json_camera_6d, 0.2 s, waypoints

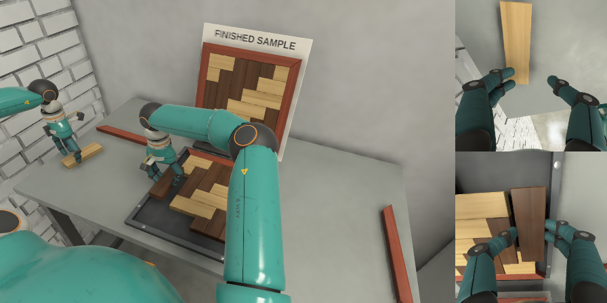R -190 86 830, -2 74 67, -93 -26 26, 39, tips 0 -29 145, 12 28 146, -12 28 146. L -527 9 909, -3 76 65, 79 42 -45, 53, tips 0 36 145, 12 -34 147, -12 -34 147. Base. Camera 680, 3 -75 -66
{"right": {"position": [-0.190, 0.086, 0.830], "rotation": [-0.370, 0.617, -0.695, -0.929, -0.264, 0.260], "gripper": 0.039, "thumb": [0.000, -0.029, 0.145], "index": [0.012, 0.028, 0.146], "middle": [-0.012, 0.028, 0.146]}, "left": {"position": [-0.527, 0.009, 0.909], "rotation": [0.613, -0.501, 0.611, 0.790, 0.419, -0.448], "gripper": 0.053, "thumb": [0.000, 0.036, 0.145], "index": [0.012, -0.034, 0.147], "middle": [-0.012, -0.034, 0.147]}, "base": [0.000, 0.000, 0.000]}

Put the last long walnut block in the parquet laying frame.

{"right": {"position": [-0.192, 0.088, 0.833], "rotation": [-0.370, 0.620, -0.692, -0.929, -0.269, 0.255], "gripper": 0.024, "thumb": [0.000, -0.014, 0.141], "index": [0.012, 0.017, 0.143], "middle": [-0.012, 0.017, 0.144]}, "left": {"position": [-0.527, 0.004, 0.914], "rotation": [0.613, -0.501, 0.611, 0.790, 0.419, -0.448], "gripper": 0.053, "thumb": [0.000, 0.036, 0.145], "index": [0.012, -0.035, 0.147], "middle": [-0.012, -0.034, 0.147]}, "base": [0.000, 0.000, 0.000]}
